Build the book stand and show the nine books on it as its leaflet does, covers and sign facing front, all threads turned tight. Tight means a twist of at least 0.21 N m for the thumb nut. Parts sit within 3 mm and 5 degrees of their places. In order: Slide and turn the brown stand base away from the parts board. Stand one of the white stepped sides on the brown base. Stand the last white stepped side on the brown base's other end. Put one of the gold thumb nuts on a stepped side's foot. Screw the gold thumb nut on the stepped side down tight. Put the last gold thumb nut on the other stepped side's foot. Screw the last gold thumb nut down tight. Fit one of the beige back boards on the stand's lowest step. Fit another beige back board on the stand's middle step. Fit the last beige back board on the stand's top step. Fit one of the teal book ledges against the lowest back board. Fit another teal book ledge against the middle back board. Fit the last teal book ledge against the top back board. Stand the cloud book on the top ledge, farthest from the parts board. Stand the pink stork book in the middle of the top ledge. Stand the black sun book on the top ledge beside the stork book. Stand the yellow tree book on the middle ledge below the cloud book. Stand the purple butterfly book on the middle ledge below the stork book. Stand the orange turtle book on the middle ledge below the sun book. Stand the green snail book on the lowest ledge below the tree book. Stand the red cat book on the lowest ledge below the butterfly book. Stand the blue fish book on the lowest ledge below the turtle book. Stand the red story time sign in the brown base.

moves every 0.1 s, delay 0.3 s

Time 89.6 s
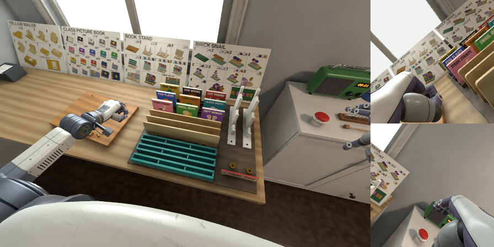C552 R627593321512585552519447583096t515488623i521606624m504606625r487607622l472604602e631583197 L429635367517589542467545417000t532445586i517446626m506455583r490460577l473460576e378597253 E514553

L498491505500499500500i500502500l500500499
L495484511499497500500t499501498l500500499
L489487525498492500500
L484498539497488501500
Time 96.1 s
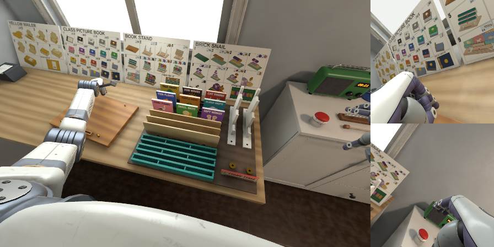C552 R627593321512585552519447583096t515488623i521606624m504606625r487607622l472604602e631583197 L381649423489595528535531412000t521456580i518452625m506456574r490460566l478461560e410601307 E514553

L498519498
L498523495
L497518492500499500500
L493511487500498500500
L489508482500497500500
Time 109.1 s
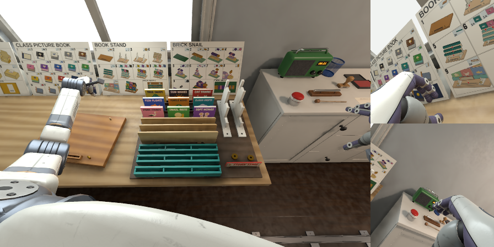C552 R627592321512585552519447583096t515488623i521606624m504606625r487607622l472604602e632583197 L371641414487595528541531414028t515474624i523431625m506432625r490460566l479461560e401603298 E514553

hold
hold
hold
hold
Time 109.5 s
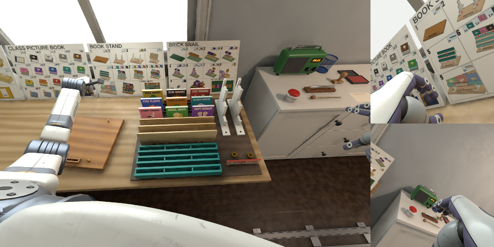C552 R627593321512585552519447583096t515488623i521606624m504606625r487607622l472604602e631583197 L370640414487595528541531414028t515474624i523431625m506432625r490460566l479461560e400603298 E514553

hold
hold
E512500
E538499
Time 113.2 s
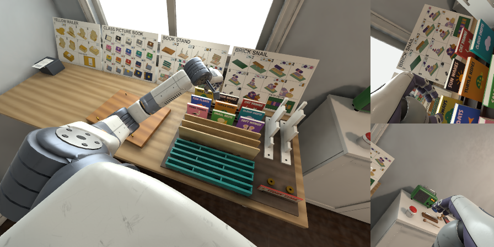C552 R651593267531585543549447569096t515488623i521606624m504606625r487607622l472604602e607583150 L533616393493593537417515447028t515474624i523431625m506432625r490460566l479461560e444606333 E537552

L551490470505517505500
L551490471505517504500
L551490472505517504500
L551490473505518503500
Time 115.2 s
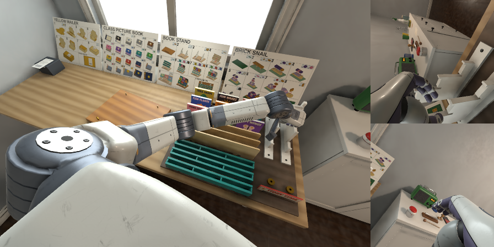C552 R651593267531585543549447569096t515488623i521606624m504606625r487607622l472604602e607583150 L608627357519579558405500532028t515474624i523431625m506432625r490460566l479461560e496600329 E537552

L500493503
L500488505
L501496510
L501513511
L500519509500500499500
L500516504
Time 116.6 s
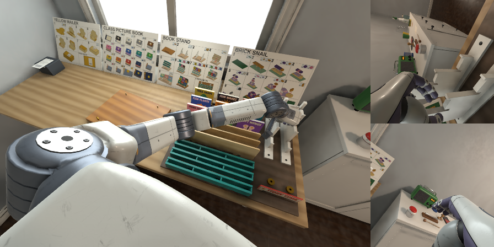C552 R651593267531585543549447569096t515488623i521606624m504606625r487607622l472604602e607583150 L608631361520579558405501532028t515474624i523431625m506432625r490460566l479461560e496601329 E537552

L500518499
L499515500i500505500m500505500
L500508500t500496500i500505500m500505500
Lt500496500i500505500m500505500
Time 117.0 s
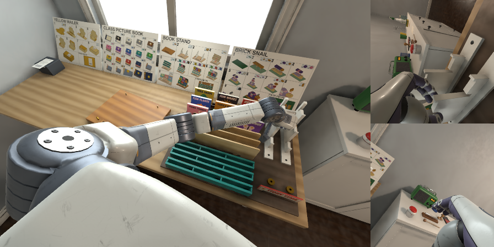C552 R651593267531585543549447569096t515488623i521606624m504606625r487607622l472604602e607583150 L608639361520579557406500533023t515472625i524434625m506434625r490460566l479461560e496602328 E537552

Lt500496500i500505500m500505500
Li500505500m500505500
Lt499500500i500506500m500505500
Lt500495498i500502499m500502499
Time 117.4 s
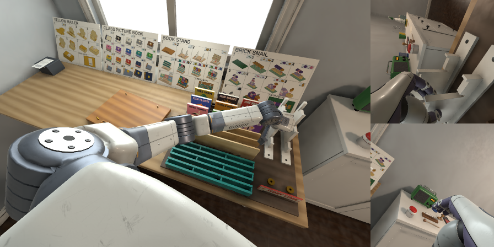C552 R651593267531585543549447569096t515488623i521606624m504606625r487607622l472604602e607583150 L608642361520579557406500533011t515467625i524440626m506441625r490460566l479461560e497603327 E537552

Lt501485495i499505497m499504497r500500498l500500498
Lt502477491i498507496m499507495r500500497l501500497
Lt502477492i498510496m499509495r500500497
Lt502479492m500510495r500500497l501499497
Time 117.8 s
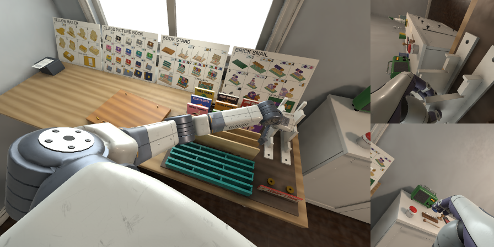C552 R651593267531585543549447569096t515488623i521606624m504606625r487607622l472604602e607583150 L608642361520579557406500533009t515467625i524443626m506443626r490460566l479461560e496603327 E537552

Lr500500497
Lr500500497l500500498
Lr500500497l500500498
hold
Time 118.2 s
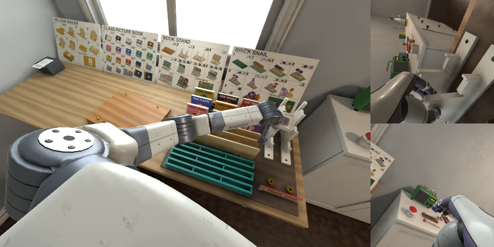C552 R651593267531585543549447569096t515488623i521606624m504606625r487607622l472604602e607583150 L608642361520579557406500533007t515464624i524442625m507442625r490460562l479460556e496603327 E537552

Lr500499497l500499498e502504495
Le503508490
L500498500e504509488
L500488500r499499499l500499499
L500475500
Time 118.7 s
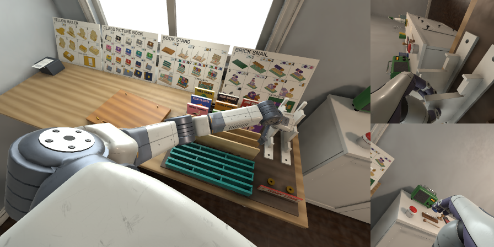C552 R651593267531585543549447569096t515488623i521606624m504606625r487607622l472604602e607583150 L608642361520579557406500533007t516464624i524443625m507442625r490459558l479460553e497604326 E537552

L500460500
L499449500r500499499
L497442500
L492442501
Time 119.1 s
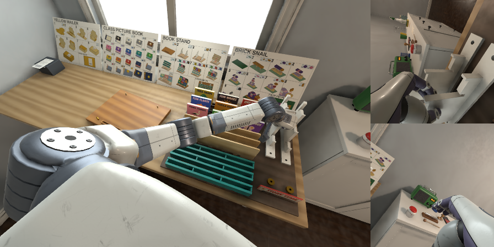C552 R651593267531585543549447569096t515488623i521606624m504606625r487607622l472604602e607583150 L608636361520579557406500533007t516464624i524443625m507442625r490458557l478458551e497605324 E537552

L483446503
L473451506
L461461508e473491522
L452470510500501500500
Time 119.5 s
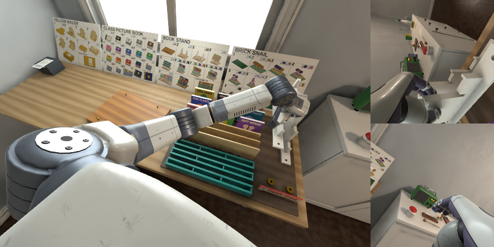C552 R651593267531585543549447569096t515488623i521606624m504606625r487607622l472604602e607583150 L606614361521579557406500533007t516464624i524443625m507442625r490458556l478458551e498599329 E537552

L445481512
L443490512500501501500
L441498513500501501500
L441502513
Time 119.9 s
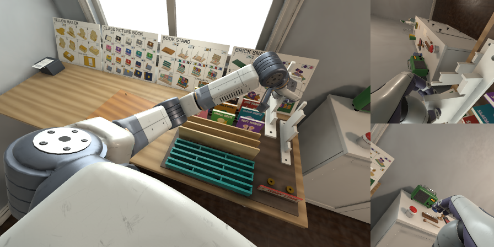C552 R651593267531585543549447569096t515488623i521606624m504606625r487607622l472604602e607583150 L590599364521579557406501534007t516464624i524443625m507442625r490458556l478458551e488596337 E537552

L440505513499501501500
L440505513
L440506513500501500500
L441506512500501500500
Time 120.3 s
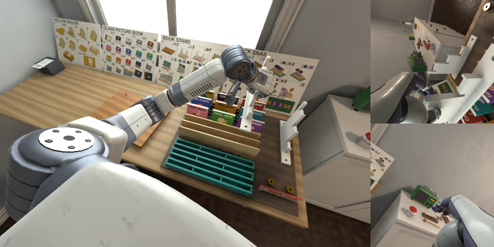C552 R651593267531585543549447569096t515488623i521606624m504606625r487607622l472604602e607583150 L567598368522579557406500535007t516464624i524443625m507442625r490458556l478458551e468598341 E537552

L442506512500501500500
L442505512t503480492i497511496
L442505513500501501500
L440505513e442482482
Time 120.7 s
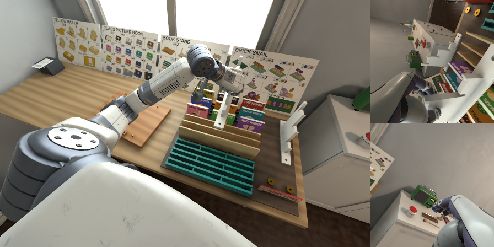C552 R651593267531585543549447569096t515488623i521606624m504606625r487607622l472604602e607583150 L543600373522579557407500536007t516464624i524443625m507442625r490458556l478458551e444598340 E537552

L440505513500501500500
L441506512500501500500
L441505512
L442505512500501501500e457472473
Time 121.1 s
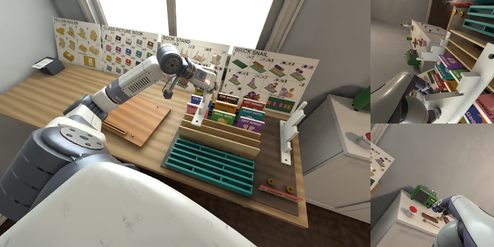C552 R651593267531585543549447569096t515488623i521606624m504606625r487607622l472604602e607583150 L520602377523579557407500538007t516464624i523442625m507443625r490458556l478458551e420592334 E537552

L443504512e468485472
L443505513500501500500e479505470
L441506513
L440506513499501500500
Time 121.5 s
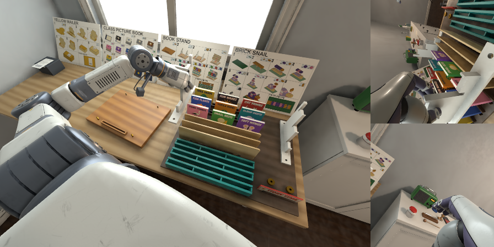C552 R651593267531585543549447569096t515488623i521606624m504606625r487607622l472604602e607583150 L496604382524579556408500539007t516464624i523442625m507443625r490458556l478458551e400581323 E537552

L440506512499501501500
L441506512t501481493
L441506512500500501500
L441506512500501501500
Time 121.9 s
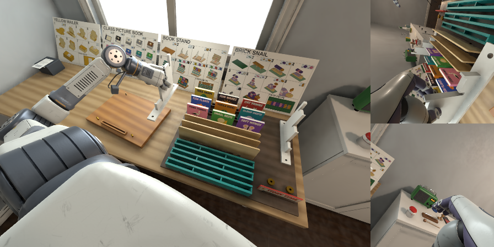C552 R651593267531585543549447569096t515488623i521606624m504606625r487607622l472604602e607583150 L473606387526579556409501541007t516464624i523442625m507443625r490458556l478458551e393585311 E537552

L441506512e494496493
L441507512e493491496
L441507512499500501500e495491500
L441506512e498493504
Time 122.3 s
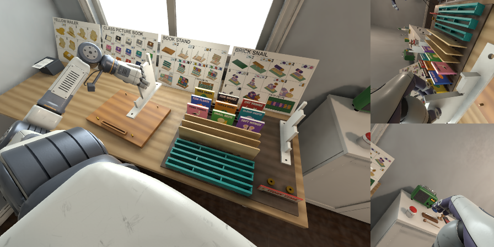C552 R651593267531585543549447569096t515488623i521606624m504606625r487607622l472604602e607583150 L450608391526579556409500542007t516464624i523442625m507443625r490458556l478458551e392590304 E537552

L441506512500501501500e499491508
L441506512e499486512
L442508512500501500500e500483515
L444513511e501480520
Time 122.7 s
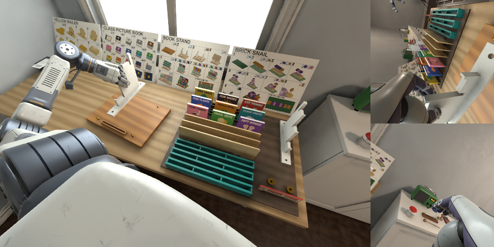C552 R651593267531585543549447569096t515488623i521606624m504606625r487607622l472604602e607583150 L426610396526579555410500543007t516464624i523442625m507443625r490458556l478458551e390586304 E537552

L453525509499501501500e505484521
L464533507
L479533504
L492525501
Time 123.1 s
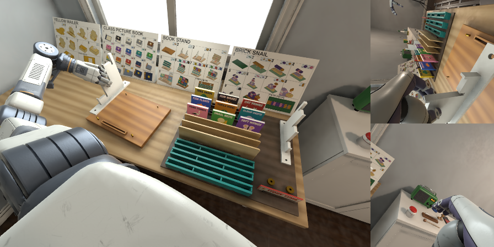C552 R651593267531585543549447569096t515488623i521606624m504606625r487607622l472604602e607583150 L404613400528578556410500544007t516464624i523442625m507443625r490458556l478458551e390580309 E537552

L499514500
L500506499
hold
hold
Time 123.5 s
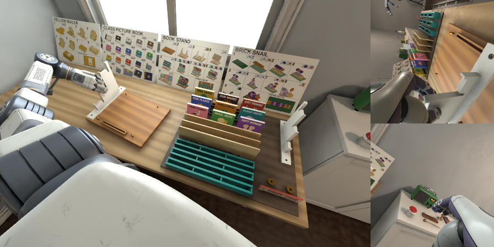C552 R651592267531585543549447569096t515488623i521606624m504606625r487607622l472604602e607583150 L396625401527579555411500545007t516464624i523442625m507443625r490458556l478458551e393578316 E537552

hold
L500501500
L500503501501501500500
L500505501501502500500
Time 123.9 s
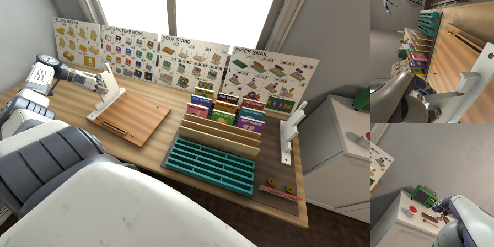C552 R651592267531585543549447569096t515488623i521606624m504606625r487607622l472604602e607583150 L396625401527579555411500545007t516464624i523442625m507443625r490458556l478458551e393578316 E537552

L501505501501502500500
L501504501501502500500
L501504501501502500500
L500505501
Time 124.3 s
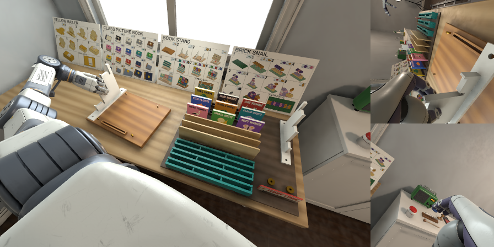C552 R651592267531585543549447569096t515488623i521606624m504606625r487607622l472604602e607583150 L396627402528579555411499546007t516464624i523442625m507443625r490458556l478458551e394578317 E537552

L500505501501501500500t500481493i499511496
L500505501
L500505500
L500505500
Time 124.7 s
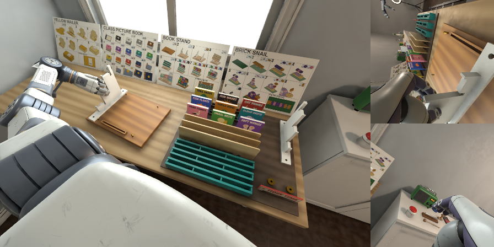C552 R651592267531585543549447569096t515488623i521606624m504606625r487607622l472604602e607583150 L396629402529578555412499548007t516464624i523442625m507443625r490458556l478458551e396579319 E537552

L500505500
L500505500
L500506499
L501505499
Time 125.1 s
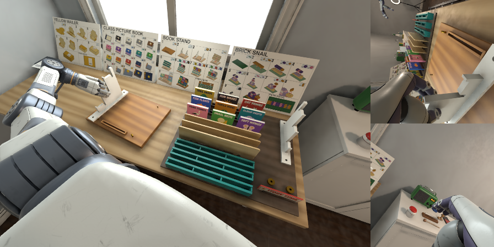C552 R651592267531585543549447569096t515488623i521606624m504606625r487607622l472604602e607583150 L396631402529578556413498548007t515464624i524443625m507443625r490458556l478458551e397579320 E537552

L502503499
hold
L500502500
L498502502
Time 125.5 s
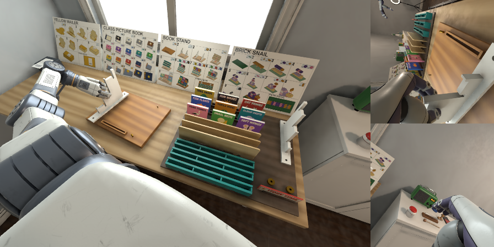C552 R651592267531585543549447569096t515488623i521606624m504606625r487607622l472604602e607583150 L396633402529578556413499548007t515464624i524443625m507443625r490458556l478458551e397580320 E537552

L497502502
L500500500t502480493
hold
hold
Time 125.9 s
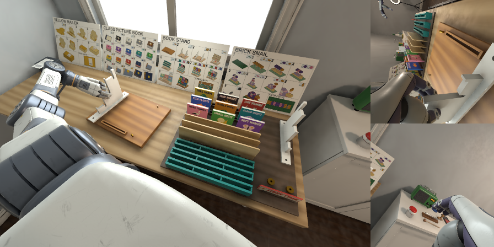C552 R651593267531585543549447569096t515488623i521606624m504606625r487607622l472604602e607583150 L396633403529578556412499548007t515464624i524443625m507443625r490458556l478458551e397580321 E537552

hold
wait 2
L500496500
L500492500
L500489500t503480492
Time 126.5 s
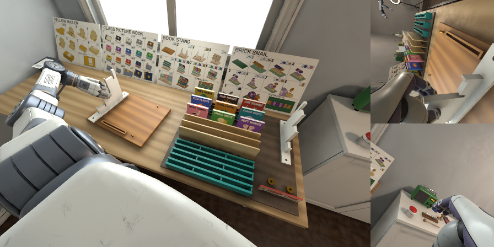C552 R651593267531585543549447569096t515488623i521606624m504606625r487607622l472604602e607583150 L396633402529578556413498548007t515464624i524443625m507442625r490458556l478458551e397580320 E537552

L501489500
hold
L500497500
hold
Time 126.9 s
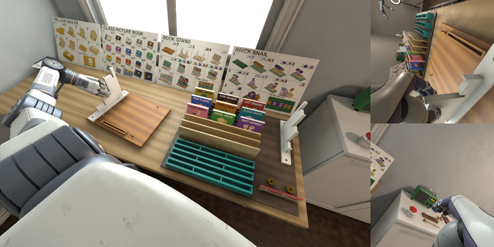C552 R651592267531585543549447569096t515488623i521606624m504606625r487607622l472604602e607583150 L397630402529578555413498548007t516464624i524443625m507443625r490458556l478458551e396580319 E537552

hold
hold
hold
L500499500500499499500
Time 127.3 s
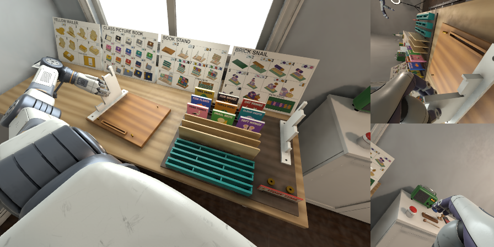C552 R651592267531585543549447569096t515488623i521606624m504606625r487607622l472604602e607583150 L397629402529578555413499548007t516464624i524443625m507443625r490458556l478458551e396579319 E537552

L500500500500498498500
L500500500500497498500
L499500500
L499499501501499499500
L499500501501499499500
L500502500500498499500
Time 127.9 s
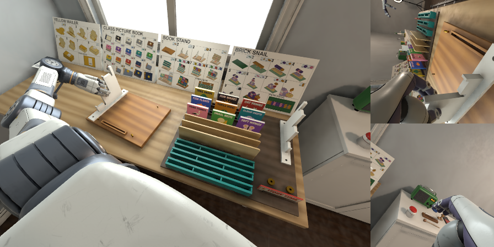C552 R651592267531585543549447569096t515488623i521606624m504606625r487607622l472604602e607583150 L397629402530577556411500546007t516464624i524443625m507443625r490458556l478458551e396580318 E537552

L500504500
L500504500
L500505500
L500505500
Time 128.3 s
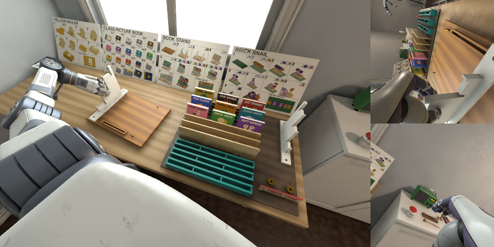C552 R651592267531585543549447569096t515488623i521606624m504606625r487607622l472604602e607583150 L396630403529577557410501545007t516464624i524443625m507443625r490458556l478458551e396580318 E537552

L500505499
L500505499
L501504499
L502503499
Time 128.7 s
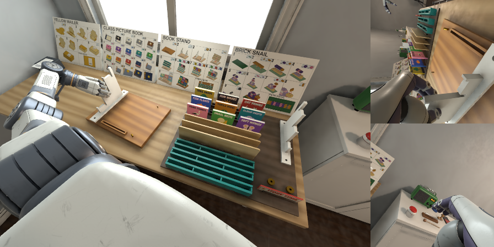C552 R651592267531585543549447569096t515488623i521606624m504606625r487607622l472604602e607583150 L396632403529577557410501544007t516464624i524443625m507443625r490458556l478458551e397581318 E537552

hold
L500502501
L497503502
L500500500
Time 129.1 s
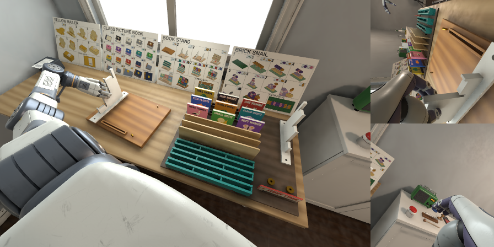C552 R651593267531585543549447569096t515488623i521606624m504606625r487607622l472604602e607583150 L397633402529577557410501544007t516464624i524443625m507442625r490458556l478458551e397582319 E537552

L501501500
Lt504480493m498511495
L500501500
hold
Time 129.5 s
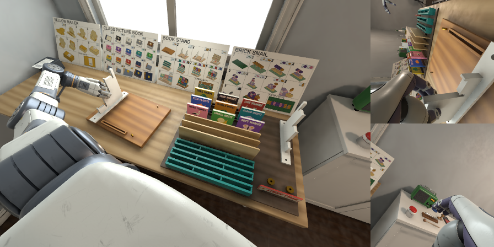C552 R651593267531585543549447569096t515488623i521606624m504606625r487607622l472604602e607583150 L396633403529577557410501544007t516464624i524443625m507442625r490458556l478458551e397582319 E537552

hold
hold
L500502501500500499500
L499502501501500498500
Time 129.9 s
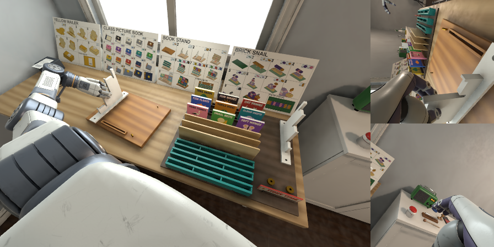C552 R651593267531585543549447569096t515488623i521606624m504606625r487607622l472604602e607583150 L397633402529577557410501544007t515464624i524443625m506442625r490458556l478458551e397582318 E537552

L499502501501500497500
L499502501
L499502501500500498500
L499503501
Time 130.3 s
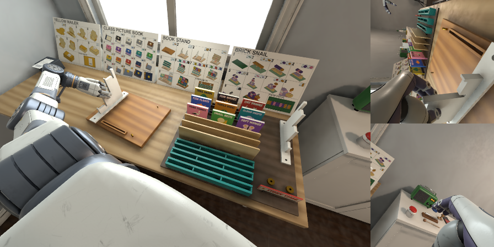C552 R651593267531585543549447569096t515488623i521606624m504606625r487607622l472604602e607583150 L396633403530576558410502544007t515464624i524443625m505442625r490458556l478458551e397582319 E537552

L500504500501500499500
L502504499
L501505500
L499505501
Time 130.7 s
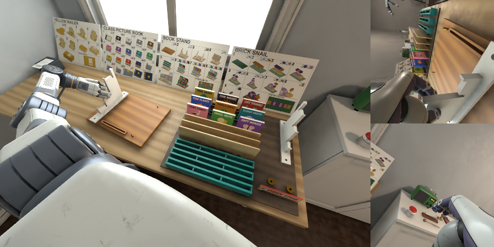C552 R651593267531585543549447569096t515488623i521606624m504606625r487607622l472604602e607583150 L396633403532575558410504544007t515464624i524443625m505442625r490458556l478458551e398582321 E537552

L500501501
hold
hold
hold
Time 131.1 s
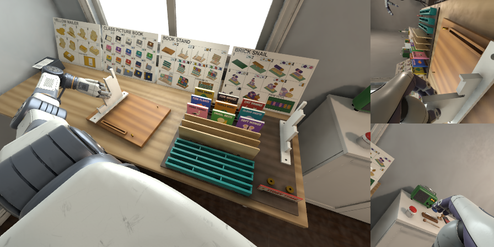C552 R651593267531585543549447569096t515488623i521606624m504606625r487607622l472604602e607583150 L396633403532574559410504544007t515464624i524443625m505442625r490458556l478458551e398582320 E537552

hold
hold
L500497500
L500492500
L500489501
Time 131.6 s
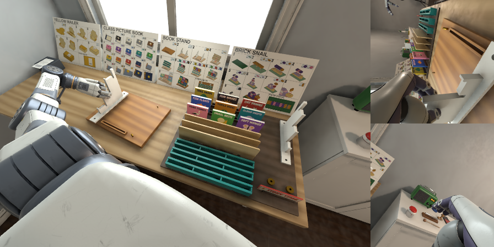C552 R651593267531585543549447569096t515488623i521606624m504606625r487607622l472604602e607583150 L397633402532574559410504544007t515464624i524443625m505442625r490458556l478458551e398582319 E537552

L500489501i497511495m500509495
L500493500
hold
L500499500
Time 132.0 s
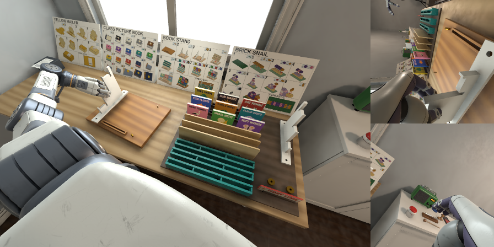C552 R651592267531585543549447569096t515488623i521606624m504606625r487607622l472604602e607583150 L397631402532575558410504544007t517465624i524443625m505444625r490458556l478458551e397582318 E537552

hold
hold
L500498499501501502500
L500498499503503503500t501480492m500508496
L500498500504504505500
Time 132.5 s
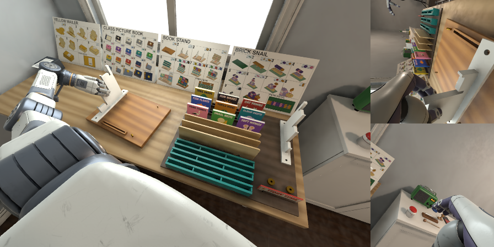C552 R651592267531585543549447569096t515488623i521606624m504606625r487607622l472604602e607583150 L397630402532574558410504544007t517465624i524443625m506444625r490458556l478458551e396581318 E537552

L500498500504504505500
L500497500503503505500
L500497499502502503500
L500499499501502502500
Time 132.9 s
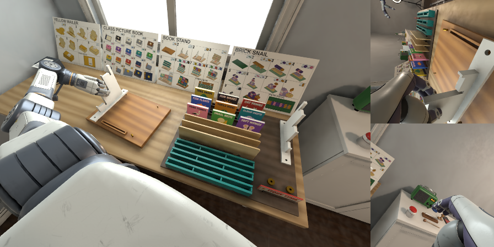C552 R651592267531585543549447569096t515488623i521606624m504606625r487607622l472604602e607583150 L397629402531574560412498548007t517465624i524443625m506444625r490458556l478458551e395581317 E537552

hold
hold
L500499500
hold
